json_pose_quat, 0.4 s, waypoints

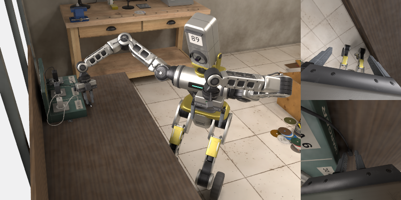R 255 -604 806, 18 27 -95, -83 55 0, 23. L 387 115 1010, 0 0 -100, 0 -100 0, 110. Base. Camera 1377 303 1760, -76 -35 -56, -43 90 2
{"right": {"position": [0.255, -0.604, 0.806], "rotation": [0.144, -0.467, 0.869, 0.078], "gripper": 0.023}, "left": {"position": [0.387, 0.115, 1.010], "rotation": [0.000, 1.000, 0.001, 0.000], "gripper": 0.110}, "base": [0.000, 0.000, 0.000]}

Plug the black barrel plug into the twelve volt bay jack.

{"right": {"position": [0.256, -0.603, 0.796], "rotation": [0.144, -0.467, 0.869, 0.077]}, "left": {"position": [0.387, 0.115, 1.011]}}
